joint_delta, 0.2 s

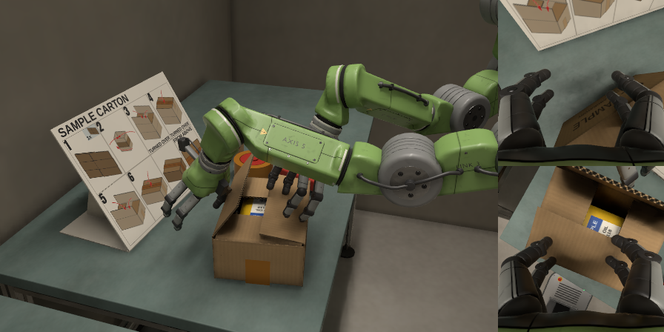R joints -33 -18 76 57 31 -108 132, 517 67 135, 40 18 -90, 42 -91 0, 88, tips 18 -50 146, 18 54 147, -18 49 146, -18 -50 147. L joints -6 24 36 45 43 -96 92, 712 75 101, 39 -27 -88, -56 -83 1, 91, tips 18 53 146, 18 -53 146, -18 -54 147, -18 52 147. Torso joints 659. Base. Camera 452 887 651, 15 -87 -47, -99 -17 -1

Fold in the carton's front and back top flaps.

R507526475476497522484498t500499500i500498500m500501501r500500500 L500497500502500498496501t500501500i500500500m500500500r500506499
